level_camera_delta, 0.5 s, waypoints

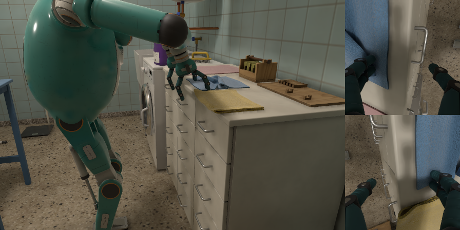R 93 276 1076, 35 93 8, 91 -36 19, 103, tips 0 -60 146, 12 60 146, -12 60 146. L 53 274 1253, 34 94 8, -92 35 -19, 102, tips 0 60 146, 12 -59 147, -12 -61 146. Base. Camera 1133, 0 34 94, 100 1 0

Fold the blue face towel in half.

R489501498500500501498t500500500i500498501m500498501 L489501497500500501499t500500500i500500500m500503501 B500500500
